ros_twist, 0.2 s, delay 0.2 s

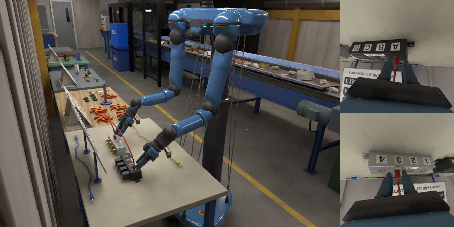R 568 -161 77, 67 15 -73, -24 97 -2, 28. L 617 216 77, 61 -31 -73, 48 88 2, 28. Base. Camera 1111 1211 795, -52 -77 -37, -83 56 1

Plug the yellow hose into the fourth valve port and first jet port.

right_twist: {linear: {x: -0.127, y: -0.054, z: 0.019}, angular: {x: -0.46, y: 0.36, z: 0.35}}
right_gripper: {position: 0.031}
left_twist: {linear: {x: -0.121, y: 0.045, z: 0.025}, angular: {x: 0.49, y: 0.30, z: -0.31}}
left_gripper: {position: 0.031}
cmd_vel: {linear: {x: 0.000, y: 0.000}, angular: {z: 0.00}}
